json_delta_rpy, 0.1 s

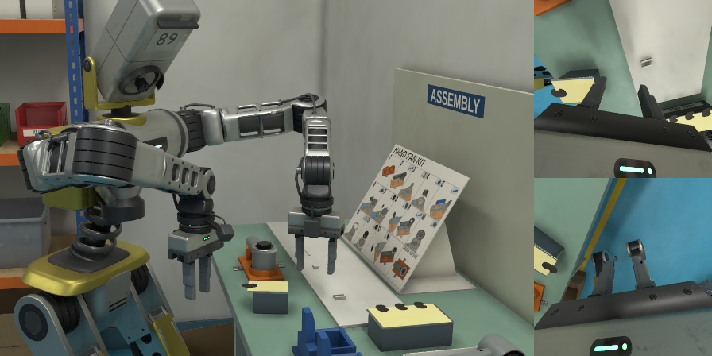R 281 -89 97, 0 1 -100, -8 -100 -1, 32. L 417 159 88, 1 0 -100, 99 16 1, 56. Base. Camera 976 -1122 604, -46 86 -23, 88 47 1

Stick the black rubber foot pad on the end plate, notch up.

{"base": {"forward": 0.8, "left": 0.0, "turn_left": 0.4}}
